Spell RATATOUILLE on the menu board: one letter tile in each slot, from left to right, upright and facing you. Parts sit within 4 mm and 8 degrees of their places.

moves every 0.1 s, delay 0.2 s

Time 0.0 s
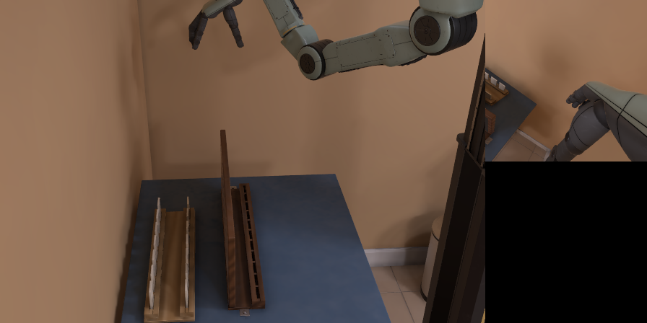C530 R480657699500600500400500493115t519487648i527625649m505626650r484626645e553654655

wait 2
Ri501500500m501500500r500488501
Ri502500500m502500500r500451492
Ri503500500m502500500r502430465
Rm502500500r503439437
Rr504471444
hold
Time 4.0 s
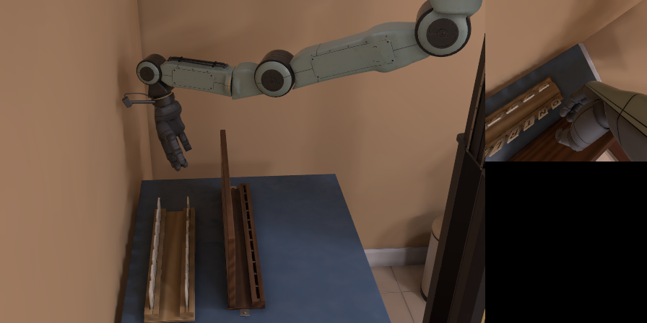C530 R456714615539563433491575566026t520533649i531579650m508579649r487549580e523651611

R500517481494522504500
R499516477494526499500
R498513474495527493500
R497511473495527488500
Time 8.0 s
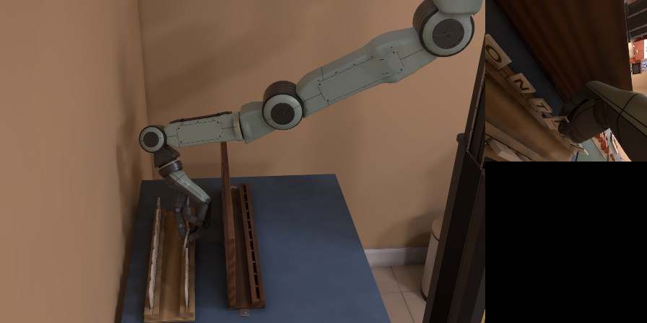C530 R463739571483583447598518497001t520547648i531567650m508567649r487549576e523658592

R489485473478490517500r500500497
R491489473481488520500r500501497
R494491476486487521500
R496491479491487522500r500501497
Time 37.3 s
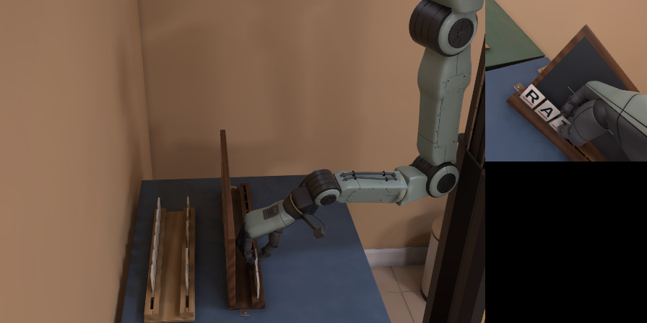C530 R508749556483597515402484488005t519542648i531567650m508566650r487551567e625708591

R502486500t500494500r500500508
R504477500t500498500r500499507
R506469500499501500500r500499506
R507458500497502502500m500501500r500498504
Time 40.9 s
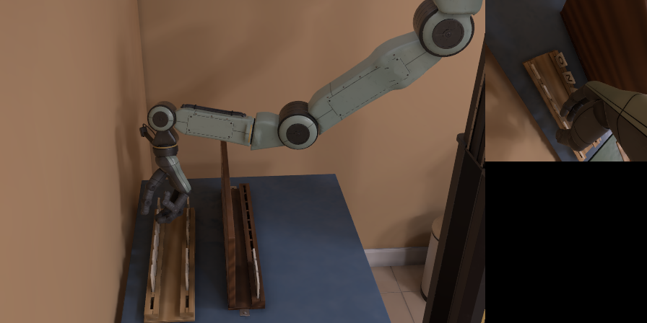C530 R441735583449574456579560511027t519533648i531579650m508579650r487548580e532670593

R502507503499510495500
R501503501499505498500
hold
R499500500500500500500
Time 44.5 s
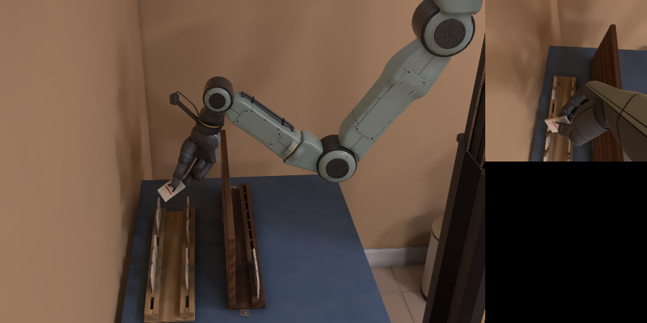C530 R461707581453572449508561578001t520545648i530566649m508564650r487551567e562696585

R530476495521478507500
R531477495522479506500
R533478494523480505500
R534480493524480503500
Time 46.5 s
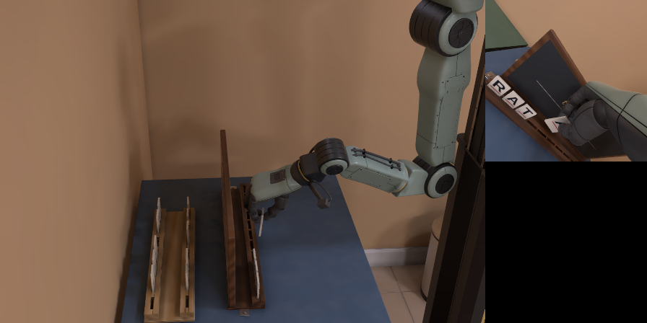C530 R511732570485593534401487491001t520545648i530566649m508564650r487552567e625708591

R494517496
R497508498
hold
hold
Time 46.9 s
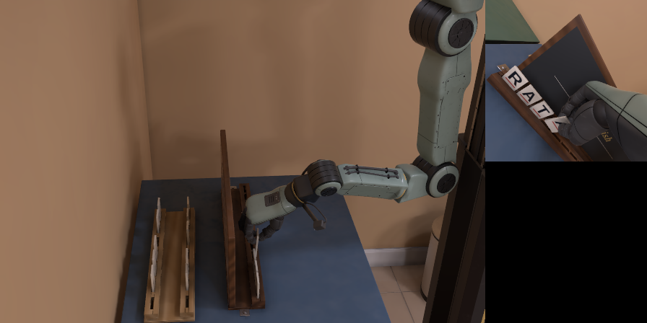C530 R509743568484593533401488489001t520545648i530566649m508564650r487552567e624708591

R499501500503496500500
R498503500506492500500
R498502500505494500500
R499501500
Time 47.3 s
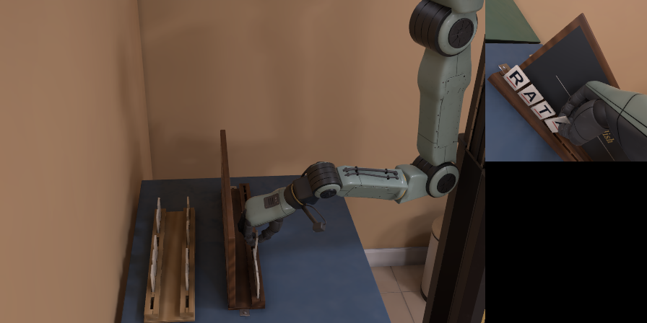C530 R508743568483592535402488484001t520545648i530566649m508564650r487552567e625708591

R500501500
R500503500
R500505500t499507498i500496499m500496498
R500506500
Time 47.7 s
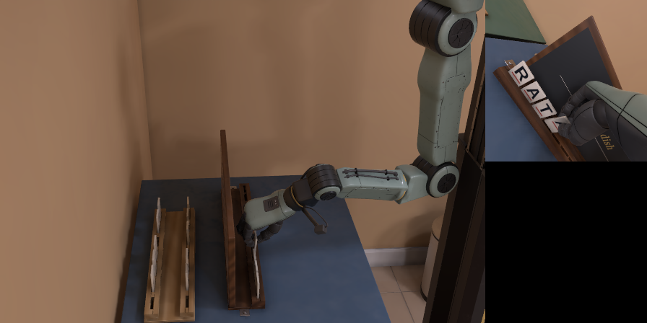C530 R508744568481591538403488480001t520545648i530566649m508564650r487552567e625708591

R499507500
R498508500
R498508500
R498507500
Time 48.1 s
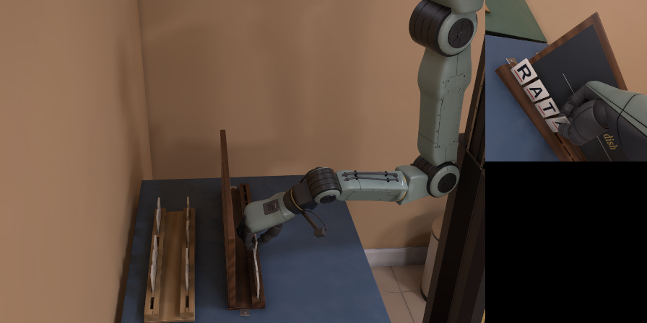C530 R507747568481591538403488480001t519545648i531566649m508564649r487552567e625708591

hold
hold
hold
R501500500500500501500t500504499i500498499m500498499
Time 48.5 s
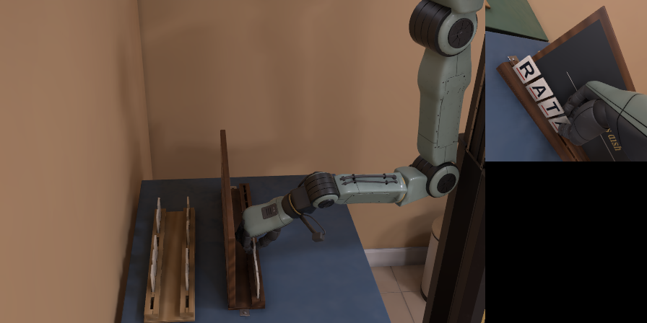C530 R507749568481591537403488480001t519545648i531566649m508564650r487552567e625708591

R502499500t500499500i500499500m500499500
Ri500501500m500501500
R500499500500500501500
Rt500499500i500501500m500502500
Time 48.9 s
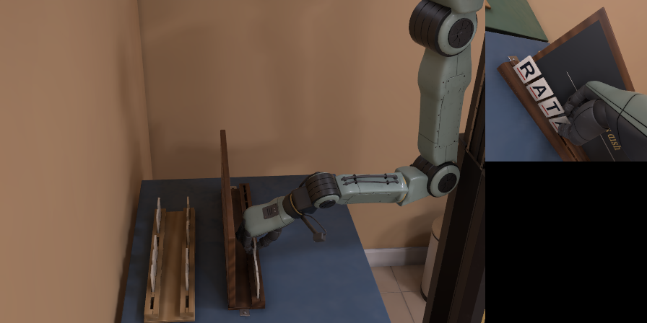C530 R507749568481591537403487480003t520544648i531566650m508564650r487552567e625708591

R500500500500499501500i500502500
Rt500495500i500505500m500505500r500500501
R501499500500500501500t500491500i500509500m500511500r500498505
R501493500t500490500i500510500m500512500r500498506
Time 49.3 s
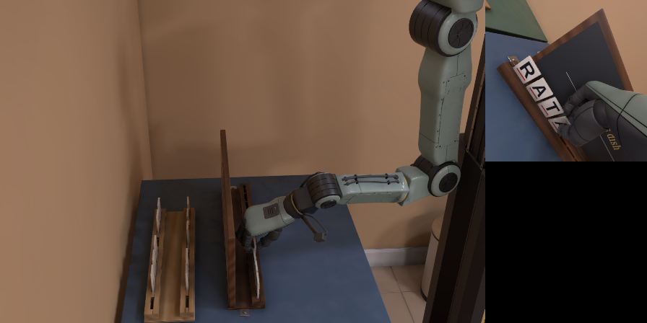C530 R507749568479590537403486480006t519542648i531568650m508566650r487552567e626708592

R502486500t500494500r500499506
R505478501499501500500r500499507
R508470501498502500500r500499506
R509458502494506500500r500498505
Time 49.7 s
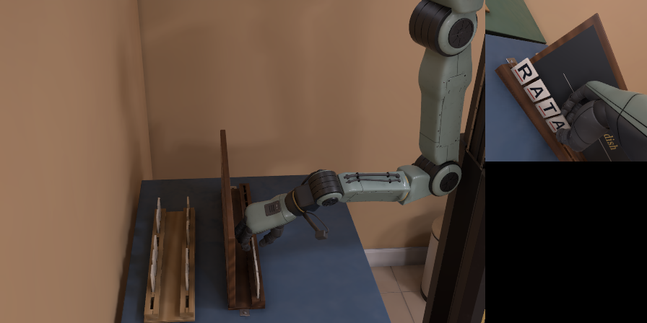C530 R508744568478590537403485480026t519533648i531578650m508578650r487550574e627708592

R509448504489511501500
R504444505483516503500
R497446507478520505500
R490452508476520506500
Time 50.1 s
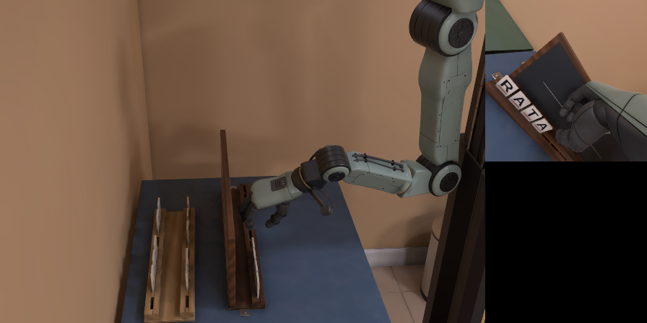C530 R512725569481594527402482494027t519533648i531579650m508579650r487548580e624708591

R483459508476520506500
R477466507476520505500
R472472507475520504500
R467481508475520502500
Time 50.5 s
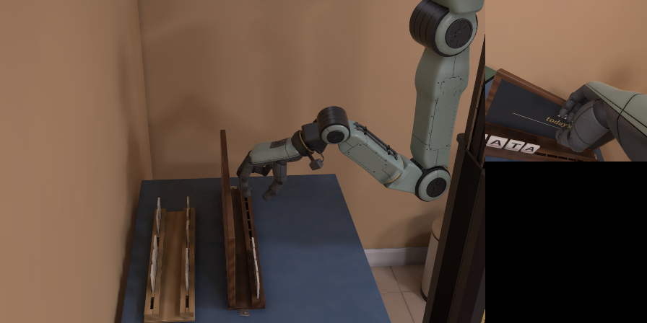C530 R506705571476597498408478532027t519533648i531579650m508579650r487548580e612709585

R463489508476519499500
R461497508476519496500
R461505508476519494500
R463512507477520491500
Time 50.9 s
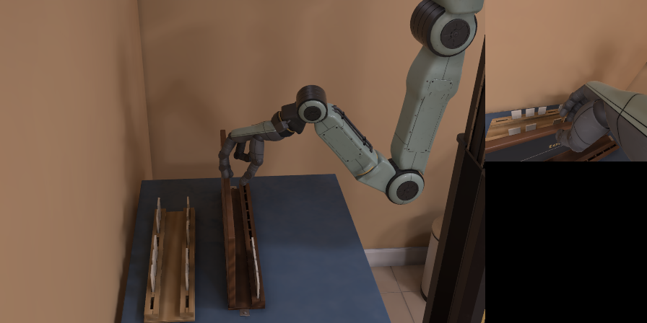C530 R491697573471590469422496563027t519533648i531579650m508579650r487548580e593707583

R465516507478520489500
R467520507479519487500
R469522507480519486500
R471523507482520484500
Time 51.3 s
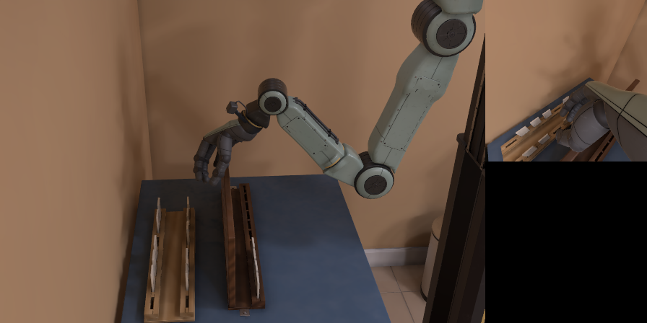C530 R474703575471580447447533578027t519533648i531579650m508579650r487548580e576703585

R473524506483520483500
R475524506484521482500
R477523506486521481500
R480521506488521481500
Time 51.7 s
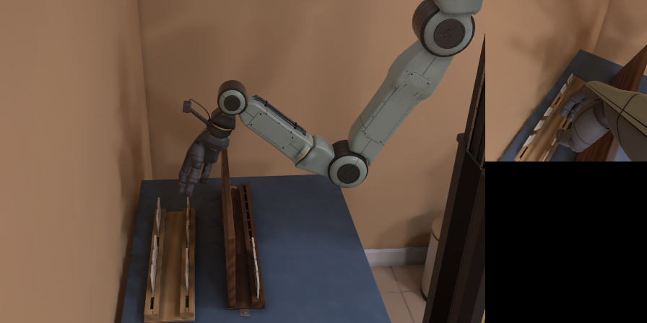C530 R462713577472570434484564575027t519533648i531579650m508579650r487548580e560695588

R483520505489520481500
R486518505491520481500
R489516505493519481500
R492514505495518481500
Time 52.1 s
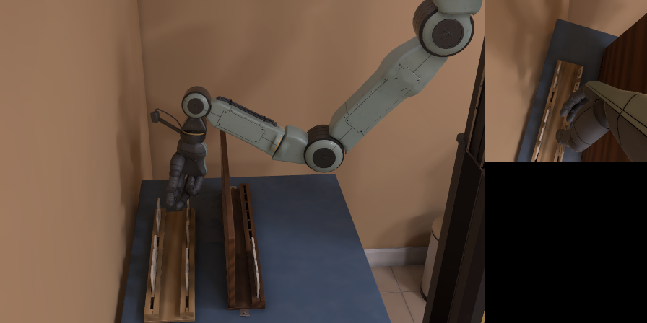C530 R453722579470565430527576559027t519533648i531579650m508579650r487548580e546685592

R495512505496519481500
R498511504497519481500
R503510504499518481500
R507508505501519480500
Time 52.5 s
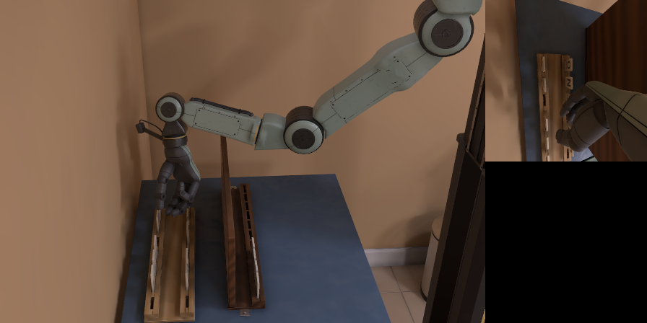C530 R450729581470568433563567539027t519533648i531579650m508579650r487548580e534673595

R512507505503520479500
R517507506505520478500
R519509505506517481500
R517509504506514485500
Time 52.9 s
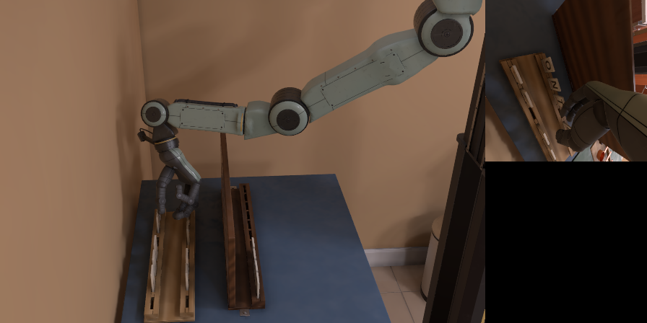C530 R454733584474578444589541517027t519533648i531579650m508579650r487548580e526662596

R515509503506511489500
R511508503505508493500
R507506501502504496500
hold
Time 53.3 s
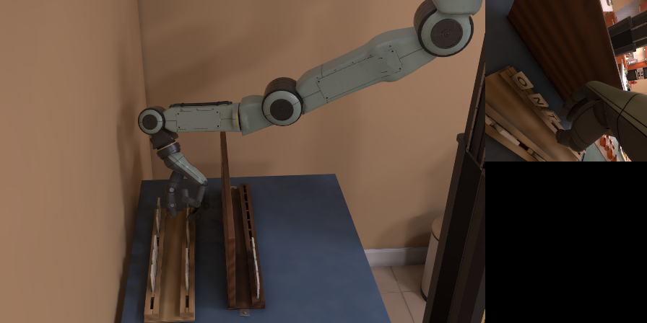C530 R461737586481588456598521500027t519533648i531579650m508579650r487548580e525660596

R500500500500500500500
hold
R500501500m500498500
R501507500500501502500t500503500i500496500m500495500
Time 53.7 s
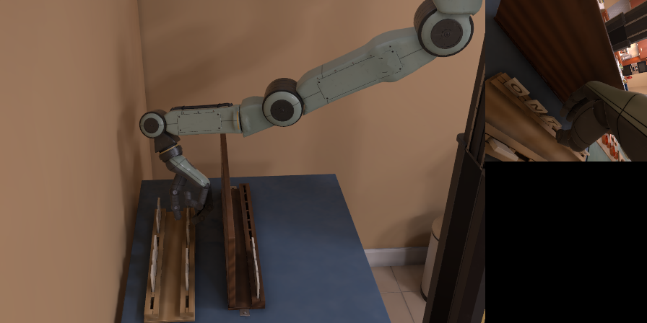C530 R462739586482589457598519498027t519533648i531579650m508579650r487548580e525660597

R501514500500502503500
R501518500500501503500t500503500i500496500m500495500
R501517500500501504500t500503501i500496500m500495500
R501512500i500496501m500495500
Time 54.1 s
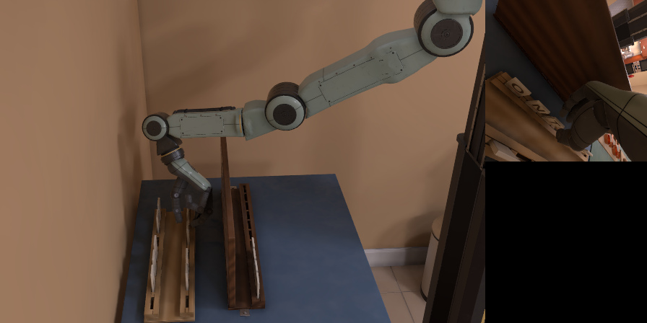C530 R462743586479588458598521496021t519535648i531575650m508574650r487548580e527663597

R501507500500501502500t500503500i500496500m500495500
Rt500505500i500495500m500495500
Rt500506500i500494500m500495500
Ri500495500m500494500
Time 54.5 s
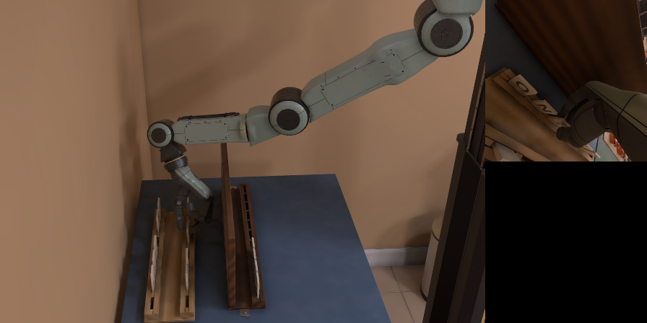C530 R463748586475587458597525495013t520538649i531571650m508568650r487548580e530667597

Rt500505500i500494500
Rt500503499i499498499m500499499
R500499500t500507498i499497499m499498498r500500498
R500493500500499498500t501511496i499497498m499496497r500500496
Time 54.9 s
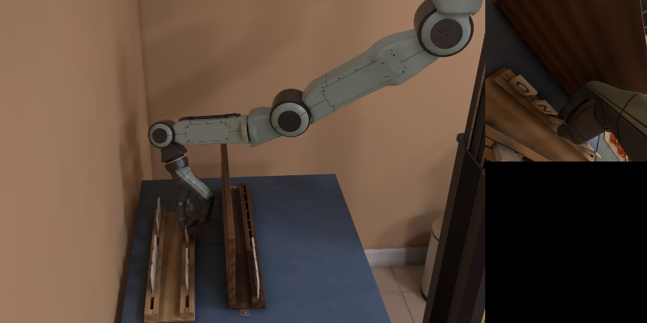C530 R463747586475587458597525495004t520542650i531565651m509564651r487548580e530667597

R499484500500499497500i499495498m499495497
R495474501499499496500t501510497i499494498m500494497r500500496
R491468502496499497500r500500497
R480463505491499504500r500500497
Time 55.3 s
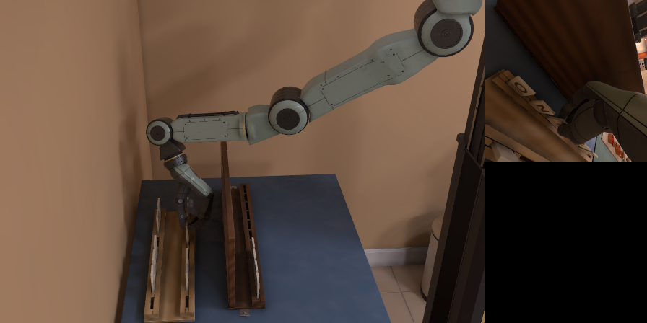C530 R462743587478588457597522496001t520545648i531565650m508564650r487548576e527662597

R470462508486500512500r500501497
R470470509489497516500
R477483507496492518500r500501497
R481490504500490520500
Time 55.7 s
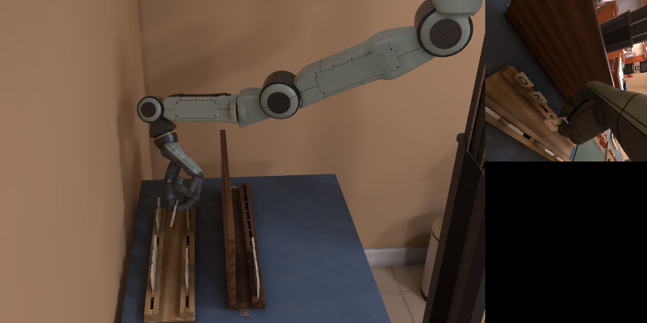C530 R452726589471578445595531493001t520545648i531565650m509564650r487549572e523655603

R487492502503490519500r500501497
R493493502505490518500
R496494503506489518500
R500493503509488518500r500502499
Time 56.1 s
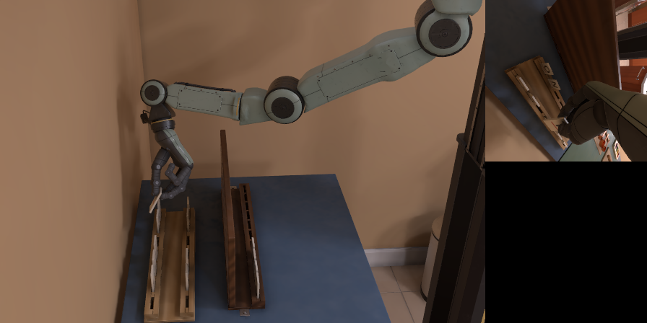C530 R444721590459569440582556508001t520545648i531565650m509564650r487550569e530666601

R503491502511487517500
R506490502512486517500
R509488502514485517500
R513485502516484516500
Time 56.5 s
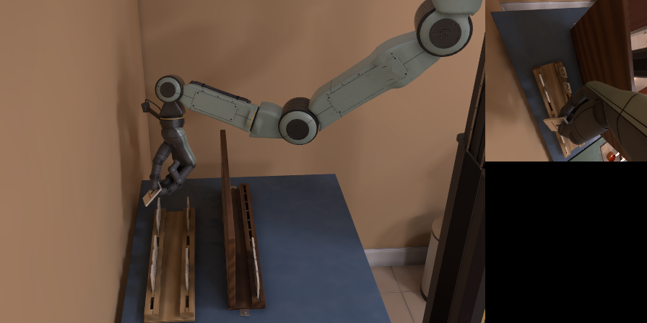C530 R444717592452565441560573532001t520545648i531565650m509564650r487552568e540678598

R518483502518482516500
R521482502520481515500
R524480500521481513500
R526479500522481511500
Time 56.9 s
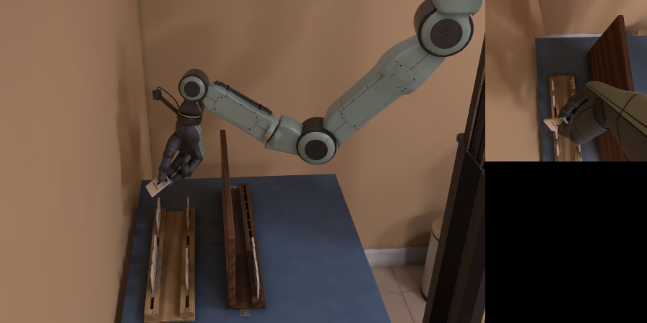C530 R451711593451568445529572563001t520545648i531565650m509564650r487552567e552690592

R527479500523481510500
R528479499523481508500
R530480499524481506500
R532480499524481505500
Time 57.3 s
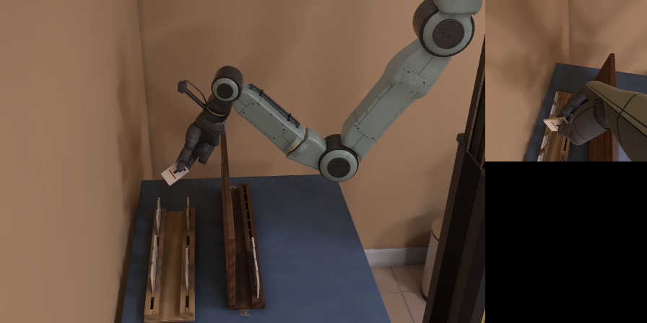C530 R463701594454577456495547588001t520545648i531565650m509564650r487552567e565698587

R533480497525481504500
R533482496525481502500
R533484496525482500500
R533487496526482498500
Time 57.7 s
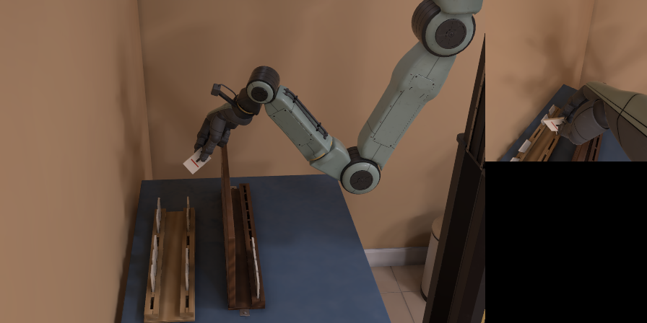C530 R478693594458587475466511593001t520545648i531565650m509564650r487552567e578703583

R532491495526481496500
R530496494525481494500
R528501493524481492500
R525508492522481491500
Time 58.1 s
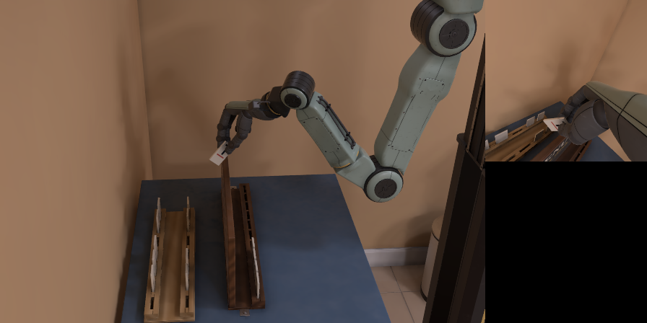C530 R493688593465594500440478577001t520545648i531565650m509564650r487552567e592707582

R522517491521480490500
R519527490520478488500
R515536488518477487500
R512544487515477487500
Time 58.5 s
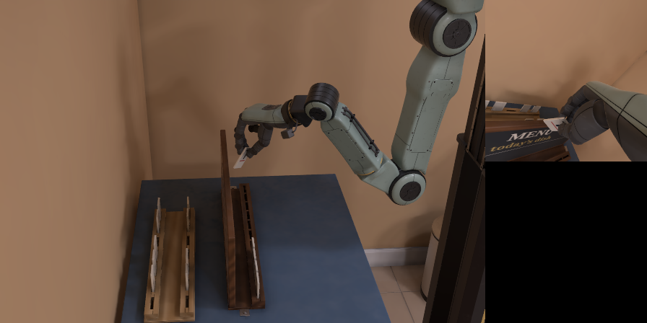C530 R505693591475594524417466545001t520545648i531565650m509564650r487552567e608709584

R509552486513478487500
R506557486510479488500
R503558486506482491500
R499555488503487494500
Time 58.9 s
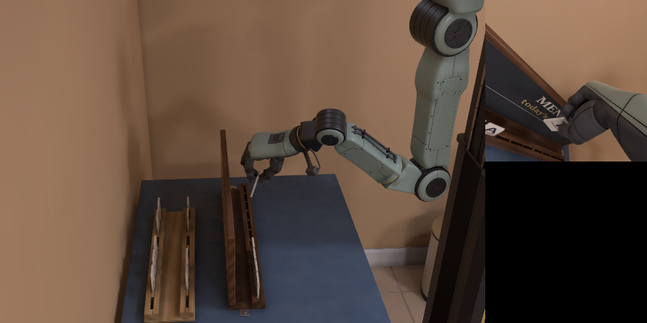C530 R510714585483590539403479506001t520545648i531565650m509564650r487552567e623709589

R495546490501492496500
R493536492
R493526495499499500500
R495517497
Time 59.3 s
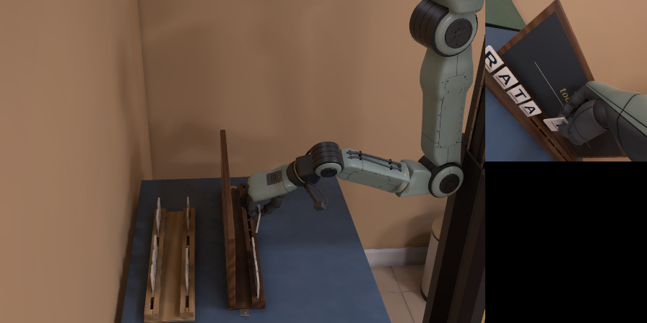C530 R509736581484590541402488488001t520545648i531565650m509564650r487552567e627708590

R497507499
hold
R500500500
hold
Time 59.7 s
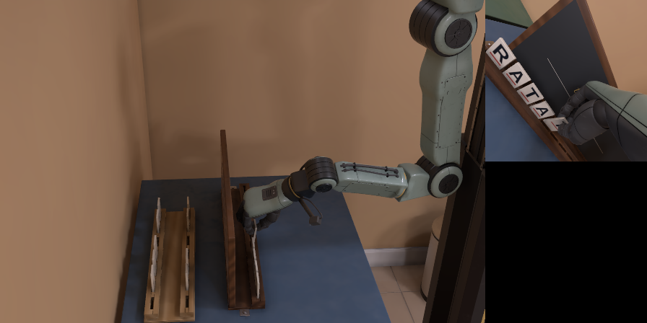C530 R507742579483590541402488488001t520545648i531565650m509564650r487552567e627708590

hold
R500502500500502500500
R501503500501503500500
R501503499
R500504500
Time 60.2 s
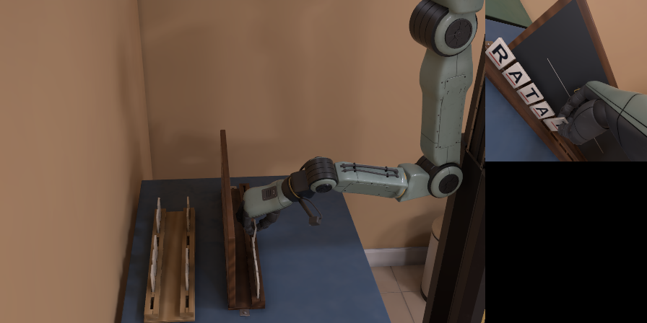C530 R507743579484590541401487489001t520545648i531565650m509564650r487552567e626708590

R500505500
R499506500
R497508500
R496508500
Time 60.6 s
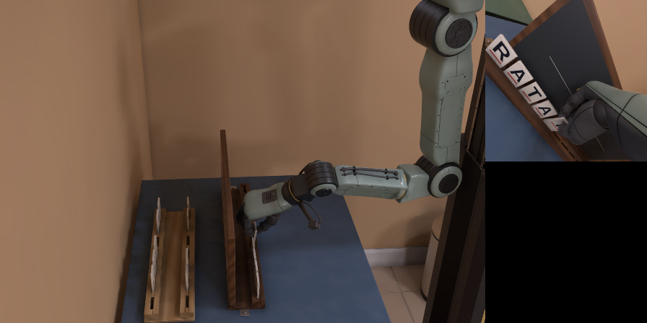C530 R507745579484589542401487490001t520545648i531565650m509564650r487552567e626708590

R496507500
R497505500
R499503500t501508498m499493497
hold
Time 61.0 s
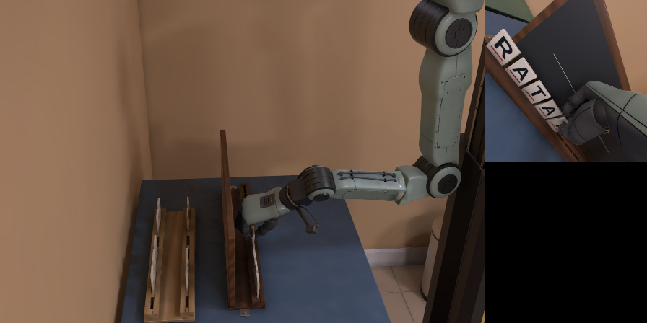C530 R506748579484589542401488490001t520545648i531564650m509564650r487552567e625708590

hold
R501500500t501505499i499497499m499496498
R501499500t500501500i500499500m500499500
R501499500500500501500t500500499i500501500m500501500
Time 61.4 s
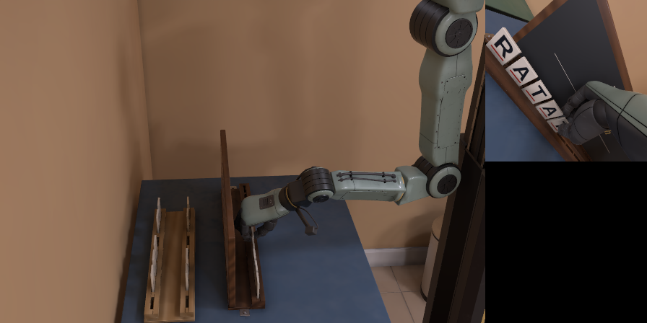C530 R506748579484589542401487490001t519544648i531564650m509564650r487552567e626708590

Rt500500499
R500500500499500501500t500499500i500501500m500501500
R500500500499500501500t500499500i500501500m500501500
R500500501500500501500t500496500i500504500m500505499
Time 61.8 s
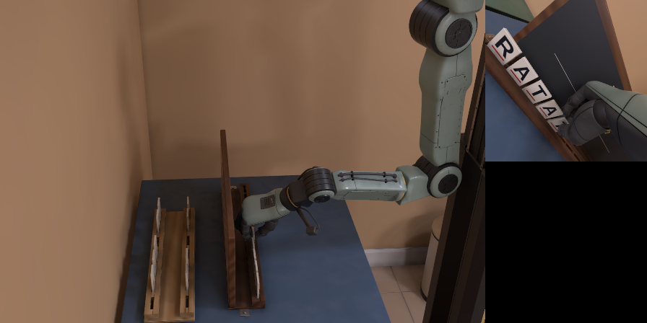C530 R506748579484589542401487490003t519543648i531566650m509566650r487552567e626708590

R501499500t500492500i500510500m500510499r500498505
R502493500t500489501i500512500m500512500r500497508
R503486500t500492500r500497508
R504478501500501500500t500497500i500505500r500499506
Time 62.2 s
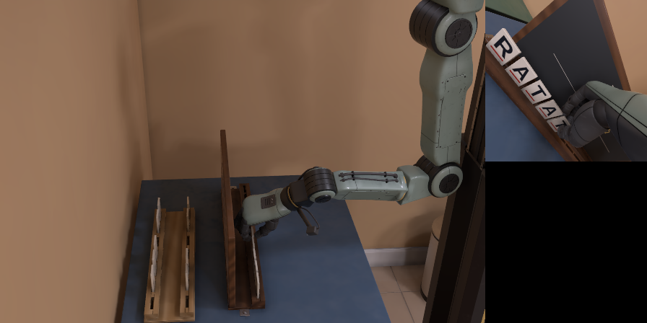C530 R507748579483589541402485490016t519538648i531572650m509572649r487551570e627708591

R507471502499502500500r500500504
R509459505495507501500t500501500r500500503
R509450509490514502500
R505447513486519505500
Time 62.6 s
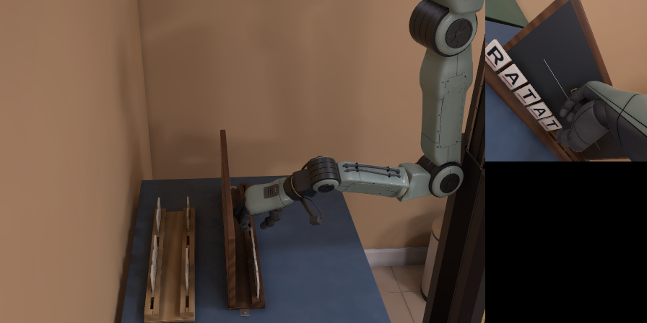C530 R509736580483590540401485493027t519532648i531579650m509579650r487549578e627708591

R498448516483522508500r500500501
R491454517481524510500
R485461516481524510500
R479467516481524510500
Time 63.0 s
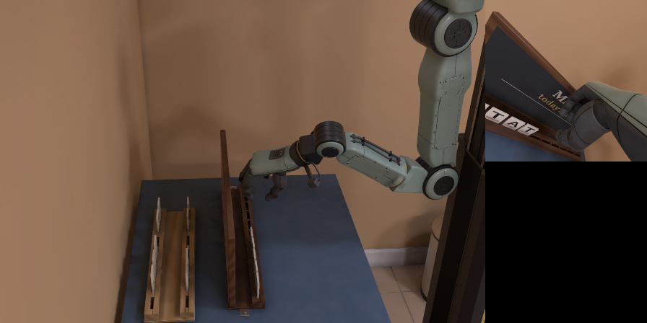C530 R510714585483596523406477526027t519533648i531579650m509579650r487549579e619709587

R474472516481524509500
R468479517482524508500
R463486517482524507500
R460494516481524505500
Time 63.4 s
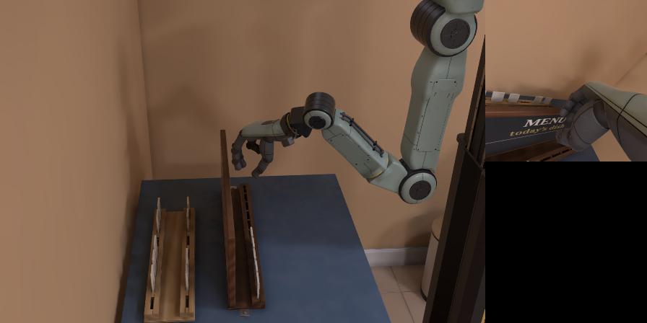C530 R500700591473596501426479564027t519533648i531579650m509579650r487549580e601709584

R459501516481525502500
R460509516483526500500
R461516515484526498500
R463521515484526496500
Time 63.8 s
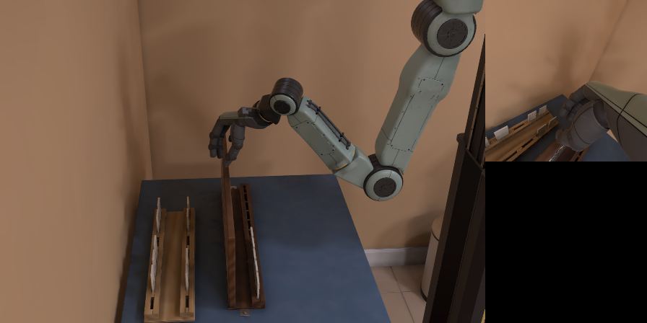C530 R482698598465593485457499591027t519533648i531579650m509579650r487549580e580704584

R466524515485527495500
R470526514488527495500
R473526513489526494500
R477524512491525494500
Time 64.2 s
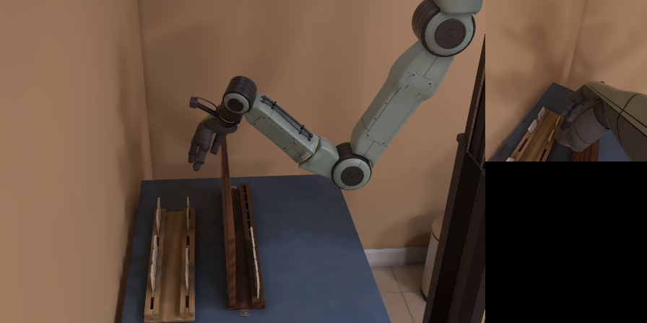C530 R465708604464590477498524597027t519533648i531579650m509579650r487549580e562696586

R480523511493524494500
R483522510494523494500
R487520509495522493500
R489519508495522493500
